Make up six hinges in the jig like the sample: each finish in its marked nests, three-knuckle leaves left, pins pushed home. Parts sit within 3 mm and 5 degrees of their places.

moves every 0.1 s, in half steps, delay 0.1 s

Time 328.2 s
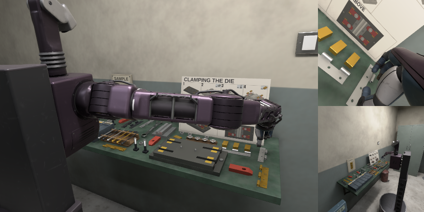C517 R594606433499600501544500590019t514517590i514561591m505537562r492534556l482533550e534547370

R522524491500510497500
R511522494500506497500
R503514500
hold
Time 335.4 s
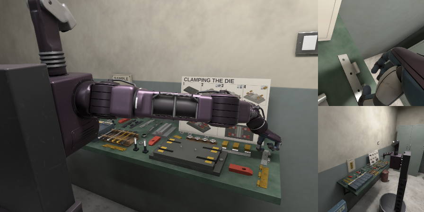C517 R600613430500600500600500495016t514519590i514559592m506536562r492533555l482533550e535549380

R496496513500560500500
R496498513499554499500
R496498510499540499500
R496498507
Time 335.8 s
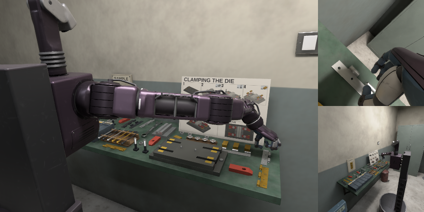C517 R600613432500600500590500457016t514519590i514559592m506536562r492533555l482533550e535552392

R496498502500506500500
hold
hold
R499498499
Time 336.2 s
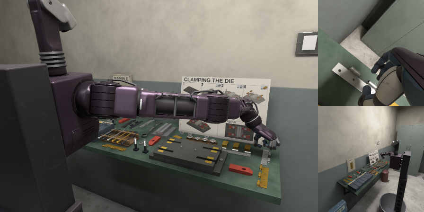C517 R600613433500600500586500449016t514519590i514559592m506536562r492533555l482533550e534552395

hold
R499502499t499498500i499503500
R497510497
R498518496i500502500
R498526496
R497528497499498501500
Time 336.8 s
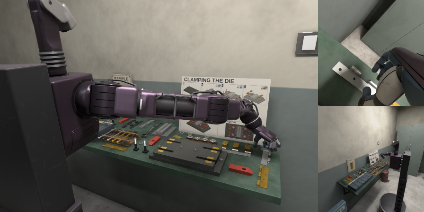C517 R600615433500600500586500449019t513517590i514562592m506536562r492533555l482533550e534553396

R496526499
R496520499
R497516497
R499512499
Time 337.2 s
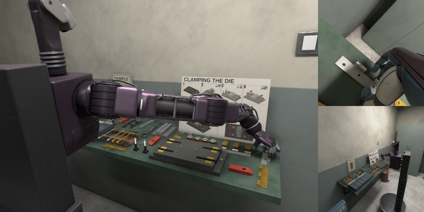C517 R600620433499600499587500450019t513517590i514562592m506536562r492533555l482533550e533556397

R499508499
R497504500
hold
hold
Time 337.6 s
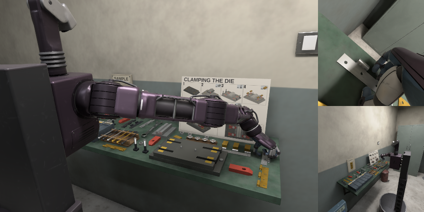C517 R600622432500600499586500450019t513517590i514562592m506536562r492533555l482533550e533557398

Rt501505500i501495500
hold
Ri500495500
Ri500495500
Rt500501500i500495500
